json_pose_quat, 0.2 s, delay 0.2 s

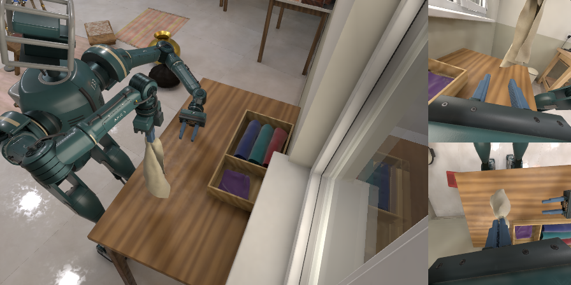R 394 -29 362, 1 -1 -100, -17 98 -1, 2. L 423 174 172, 16 -96 -24, -99 -17 0, 40. Base. Camera 789 -563 1102, -21 62 -76, 92 38 6
{"right": {"position": [0.394, -0.029, 0.362], "rotation": [0.003, -0.088, 0.996, -0.003], "gripper": 0.002}, "left": {"position": [0.423, 0.174, 0.172], "rotation": [0.397, 0.601, -0.508, 0.472], "gripper": 0.040}, "base": [0.000, 0.000, 0.000]}

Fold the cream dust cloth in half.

{"right": {"position": [0.397, -0.030, 0.361], "rotation": [0.000, -0.087, 0.996, -0.003], "gripper": 0.003}, "left": {"position": [0.425, 0.174, 0.171], "rotation": [0.398, 0.601, -0.507, 0.472]}, "base": [-0.003, 0.000, -0.001]}
